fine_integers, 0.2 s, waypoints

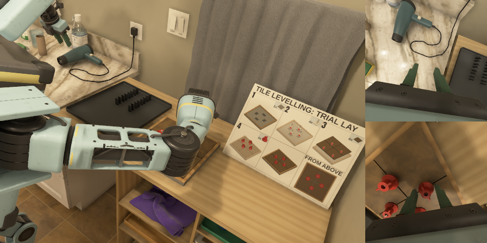R 594 -290 53, 0 0 -100, -20 -98 0, 44. L 539 446 217, 41 11 -90, 26 -97 0, 40. Base. Camera -92 -742 752, 66 48 -59, 66 -74 13
59415,-28977,5319,-31243,3227,-24,4430,53947,44590,21709,-29841,-3918,-6698,3973,0,0,0

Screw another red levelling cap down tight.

59429,-28992,5332,-31092,-4427,-21,4430,53948,44589,21708,-29842,-3918,-6698,3973,2,-4,0
